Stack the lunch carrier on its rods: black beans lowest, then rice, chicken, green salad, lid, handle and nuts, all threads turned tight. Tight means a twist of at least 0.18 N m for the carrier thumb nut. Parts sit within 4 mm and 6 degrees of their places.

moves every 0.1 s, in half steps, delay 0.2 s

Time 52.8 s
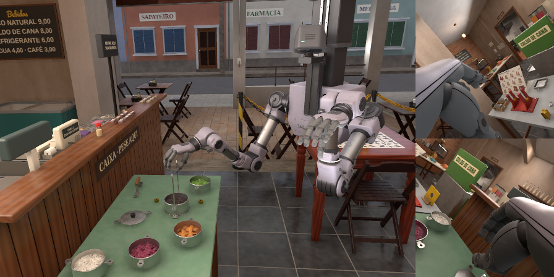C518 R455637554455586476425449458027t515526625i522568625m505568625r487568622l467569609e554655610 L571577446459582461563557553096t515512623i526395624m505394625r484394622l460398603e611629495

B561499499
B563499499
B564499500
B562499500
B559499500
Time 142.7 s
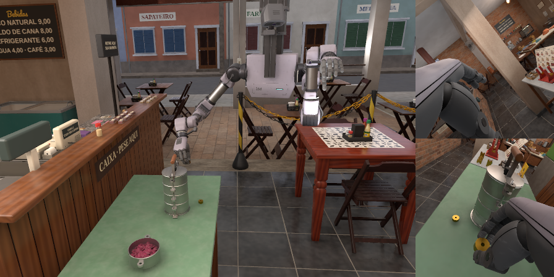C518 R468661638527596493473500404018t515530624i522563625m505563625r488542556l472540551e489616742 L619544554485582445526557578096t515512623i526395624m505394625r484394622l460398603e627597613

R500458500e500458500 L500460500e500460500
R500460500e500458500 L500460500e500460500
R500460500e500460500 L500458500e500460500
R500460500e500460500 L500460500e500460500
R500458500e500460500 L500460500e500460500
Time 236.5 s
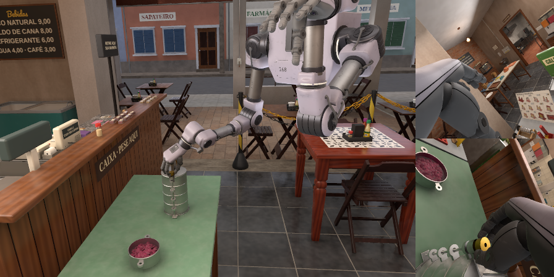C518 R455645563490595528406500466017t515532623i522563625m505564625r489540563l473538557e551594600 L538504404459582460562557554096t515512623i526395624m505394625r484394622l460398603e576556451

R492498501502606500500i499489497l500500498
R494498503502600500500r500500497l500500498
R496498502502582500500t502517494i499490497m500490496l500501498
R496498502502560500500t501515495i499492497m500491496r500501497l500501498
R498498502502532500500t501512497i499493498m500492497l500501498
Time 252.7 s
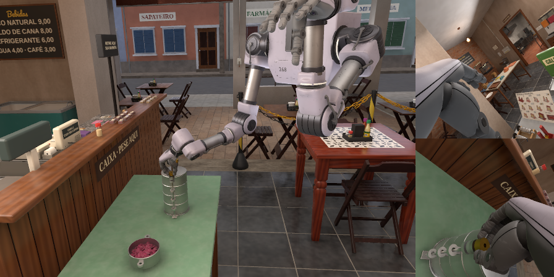C518 R454645562517595525418500557017t515531623i522563625m505563625r488541558l473538554e537592577 L538504404459582460562557554096t515512623i526395624m505394625r484394622l460398603e576556451

R500498500502510498500r500501499l500501498
R500498500
hold
R500498500500496500500t501515496i499492498m500492497
R500498500500480500500t500505499i500497499m500497499
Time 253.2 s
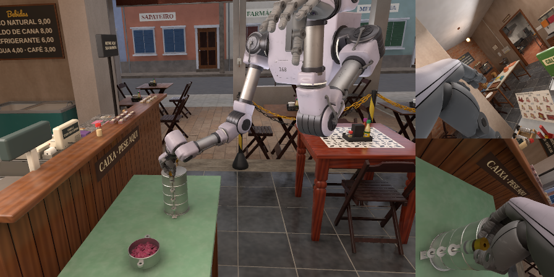C518 R454645562521595523428500569017t515531623i522563625m505563625r488542556l472540551e533591574 L538504404459582460562557554096t515512623i526395624m505394625r484394622l460398603e576556451

R502498498498458498500t500499500i500501500m500501500
R504500498498434498500
R506500499500414500500i500501500m500501500
R508500501500404502500t500500499i500501500m500501500
R508500503498396500500t499499500i500501500m500501500
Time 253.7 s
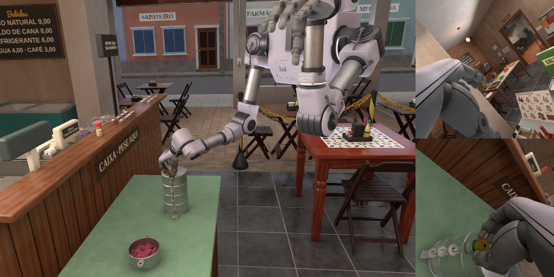C518 R454645562512595528407501537021t516529624i522565625m505565625r488542556l472540551e540593579 L538504404459582460562557554096t515512623i526395624m505394625r484394622l460398603e576556451

R506500503498394500500
R506500503498396500500
R507500505498398500500
R503500508498402500500
R503500506498414500500t500501500
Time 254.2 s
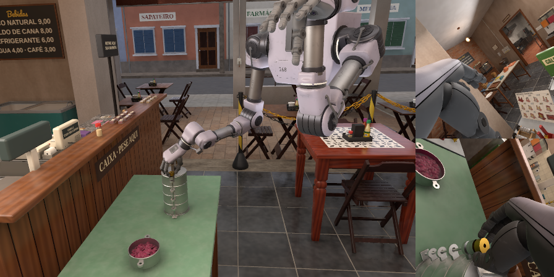C518 R455645563481595525422501437023t515528624i522566625m505566625r488542556l472540551e551592609 L538504404459582460562557554096t515512623i526395624m505394625r484394622l460398603e576556451

R502500504496430498500m500501500r500500501l500500501
R502500502498460498500
R498500502498486498500
R500502500498498498500
hold
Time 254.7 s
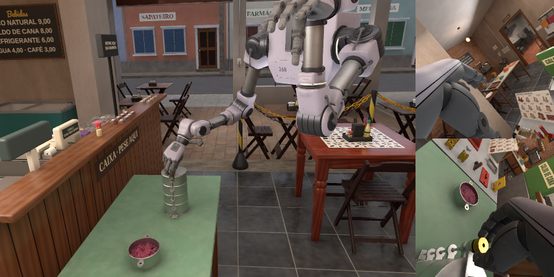C518 R455645563471595511464500407024t515528624i522566625m505567625r488542557l472540552e543585624 L538504404459582460562557554096t515512623i526395624m505394625r484394622l460398603e576556451

R500500500t500499500i500498500m500498500r500498509l501498507
R500502498500504498500i500495500m500495500
R500502498500510498500m500495500
R500502498502522500500t501505499i500498499m500498499
R500502500502538500500t501513497i500496498m500497497r500500498l500500498
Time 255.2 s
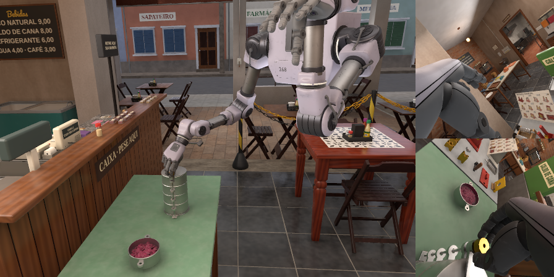C518 R455645563472595512461500408022t515526624i522563626m505563626r489540565l473538559e543586623 L538504404459582460562557554096t515512623i526395624m505394625r484394622l460398603e576556451

R500502498502564500500t502517496i500494498m500495497r500500497
R496500496502586500500t501514496i499493498m500493497
R495500494502600502500t501514496i499491497m500492497r500500497l500500498
R494500497502606502500t502516495i499490497m500491496r500500497l500500498
R492500497502608502500t502518494i499490497m500490496l500500498
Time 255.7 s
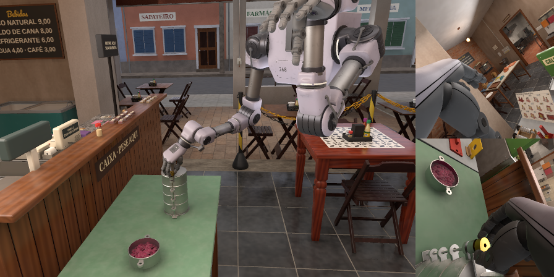C518 R455645563484595525418501443018t515531623i522563625m505564624r489540563l473538557e550591610 L538504404459582460562557554096t515512623i526395624m505394625r484394622l460398603e576556451

R492500499502606502500i499490497r500500497l500500498
R492500501502604500500t502519494l500501498
R494500503502600500500r500501497l500501498
R496500502504580500500
R496498502504560500500t503519494r500501498l500501498
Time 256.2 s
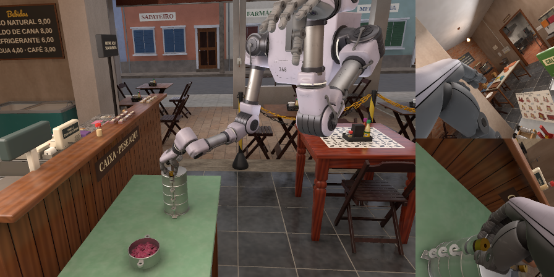C518 R454645562514595526411501546017t514531624i522562625m505563624r488541558l473538553e540593579 L538504404459582460562557554096t515512623i526395624m505394625r484394622l460398603e576556451

R498498502502532500500
R500500502500510500500
Rr500502499l500501499
hold
R502500500500496498500t502514496i499492498m500492497r500501500
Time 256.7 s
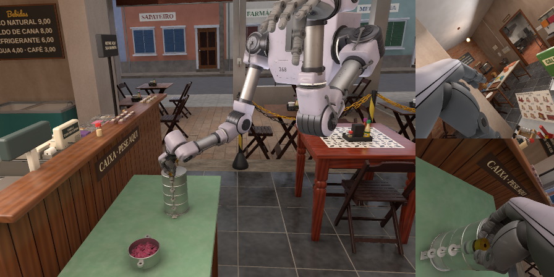C518 R454645562521595522428500569017t515531624i522562625m505564625r488542556l472539551e533591574 L538504404459582460562557554096t515512623i526395624m505394625r484394622l460398603e576556451

R502498500500478498500t501505499i500497499m500497499r500499501
R504498500500458500500t500499500i500500499m500501500l500499501
R506500499500434500500i500501500r500499500
R506500499500414500500t499499500m500501500
R508500501498402500500i500501500m500501500
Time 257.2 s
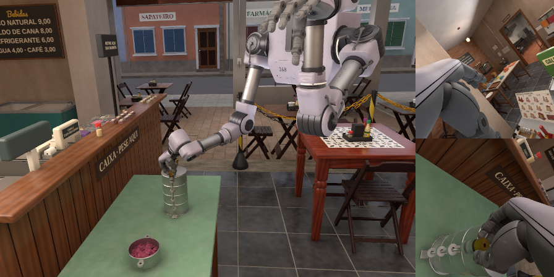C518 R454645562515595528411501545020t515529624i522564625m505565625r488542556l472539552e540593579 L538504404459582460562557554096t515512623i526395624m505394625r484394622l460398603e576556451

R508500503498398500500t499499500
R506500503498394500500m500501499
R506500503498396500500
R507498505498396500500
R505498506496402500500m500499501
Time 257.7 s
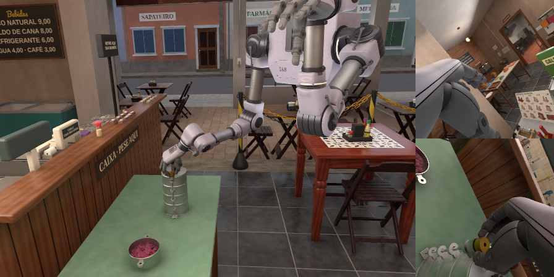C518 R455646563487595528412502453023t514528624i522566625m505566624r488542556l472539552e551593603 L538504404459582460562557554096t515512623i526395624m505394625r484394622l460398603e576556451

R502498504496414500500
R502498504498428500500i500498499m500499500
R502498502498458498500i500498500
hold
R500498500498496500500
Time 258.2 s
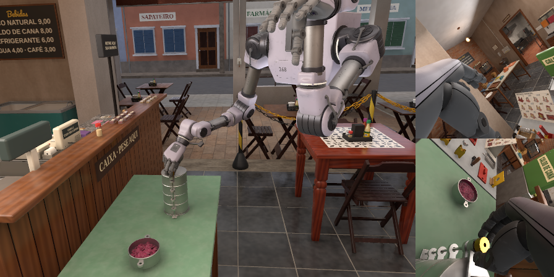C518 R455645563472595513462501407023t514528624i522566625m505566625r488542556l472539552e543585623 L538504404459582460562557554096t515512623i526395624m505394625r484394622l460398603e576556451

hold
hold
R498502498500504500500t501501500i500501500m500500501r500498510l500498508
R496502498498510500500t501504500m500496500
R498500496498524500500
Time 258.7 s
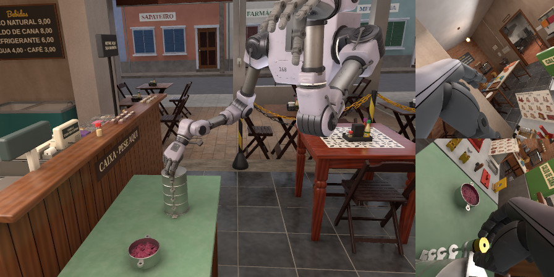C518 R455645563472595512463500407023t515528624i522565625m505566625r488541558l473538553e543585624 L538504404459582460562557554096t515512623i526395624m505394625r484394622l460398603e576556451

R498500496500540500500t500501500m500500499
R497502494502564500500t501508498i500495499m500497499r500500499l500501499
R497502494502586500500t502517495i499491498m500494498r500500497l500500497
R497500492500600500500t502522493i499489497m500491497
R493500493500606500500t503521493r500500497l500500498
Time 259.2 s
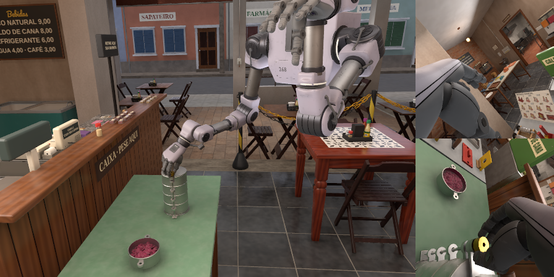C518 R455646563481595523424501435019t514530624i522565625m505563624r489540564l473538558e550591610 L538504404459582460562557554096t515512623i526395624m505394625r484394622l460398603e576556451

R491500493502610500500t504522493i499488497m500491497r500500497l500500498
R491498495504608500500l500500498
R492498497504606502500t505522492r500500497l500500498
R492498497502598502500t506521493i499490497m500493497l500500498
R494498499502580500500t506520493i499491497r500501497l500501498
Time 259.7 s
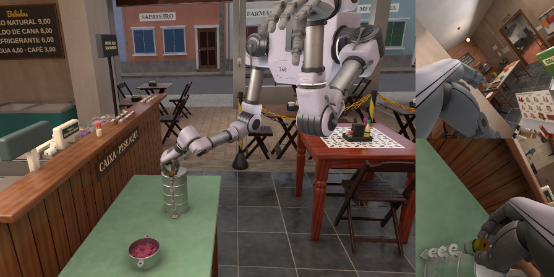C518 R454646563510595529405501530017t513530624i522563625m505561625r489540560l473537555e543594583 L538504404459582460562557554096t515512623i526395624m505394625r484394622l460398603e576556451

R494498499502562500500t506518494i499492497m500494497l500501498
R496498498502534500500t505517495r500501498l500501498
Rr500501499
R498498498t504518494r500501499l500501499
Rt504519494i499490497r500502499
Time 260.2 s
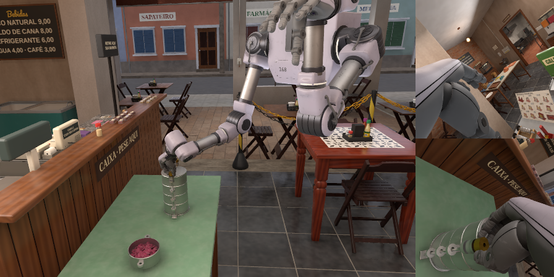C518 R454646563522595522428500569017t514531624i522564625m505562624r488541557l473539552e533591574 L538504404459582460562557554096t515512623i526395624m505394625r484394622l460398603e576556451

R498498496500498500500t503514496i499493498m500495498r500501499
R498498496498480500500t501505499i500497499m500498499r500499500
R497496494498458500500t500499500i500501500m500501500l500499500
R501498494500436500500r500499501
R504498496500416500500t500499500i500501500
R508500499498406500500m500500499
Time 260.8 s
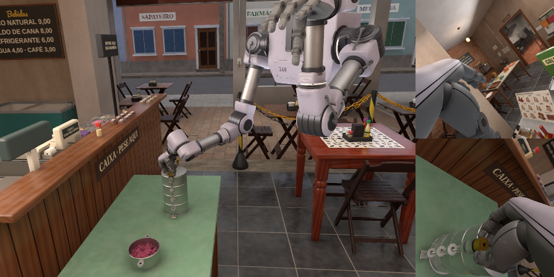C518 R454645562516595526414501552021t514529624i522565625m505563625r488541556l473539551e539593579 L538504404459582460562557554096t515512623i526395624m505394625r484394622l460398603e576556451

R508500503498400500500t500498500i500502500m500501500
R506500503498396500500i500501500m500501500
R506500503498398500500m500501500
R507502505498400500500i500499500l500500501
R505502507498404500500i500499500m500501500r500499504l500499504
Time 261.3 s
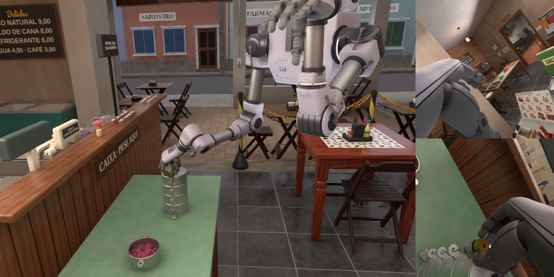C518 R454645562489595529407501463025t514527624i522567625m505565625r488541557l473539551e551593602 L538504404459582461562557554096t515512623i526395624m505394625r484394622l460398603e576556451

R503500508498414500500i500501500r500499505l500499504
R503500506498428500500t501500500i500501500r500499506l500499505
R500500504498458498500m500501500r500500505l500500504
Rr500500504l500500503
Rl500500502
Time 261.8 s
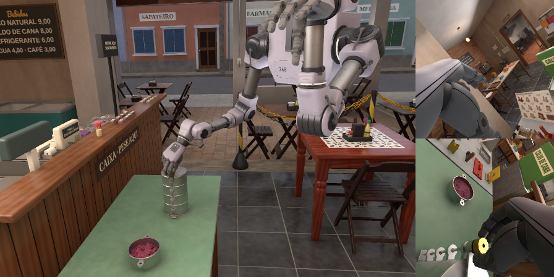C518 R454645562471595514456500410025t514526624i522567625m505566625r489540562l473537556e544587621 L538504404459582460562557554096t515512623i526395624m505394625r484394622l460398603e576556451

hold
Rt500502500i500499500m500499500r500500501
R502502502500504500500t500505500i500496500m500496500
R504502502500510500500t500505500
R504502498500522500500t500504500i500496500m500496500
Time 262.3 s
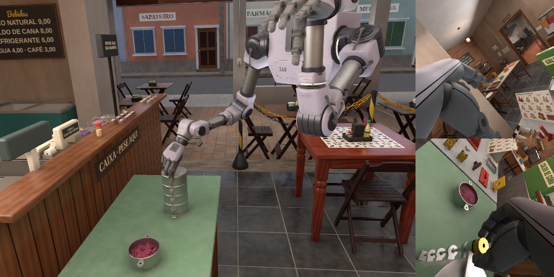C518 R454645563472595512462500408024t515527624i522567625m505567625r489540566l473537559e543586623 L538504404459582460562557554096t515512623i526395624m505394625r484394622l460398603e576556451

R500502498500538498500t500504498i500498499m500498499
R500502496502564498500t502513496i500495498m500494497r500500497l500501498
R498502496502588500500t503521493i499491497m500491496l500500497
R495502494502600502500t503520493i499489497m500489496r500500497
R495500494502606502500r500500497l500500498
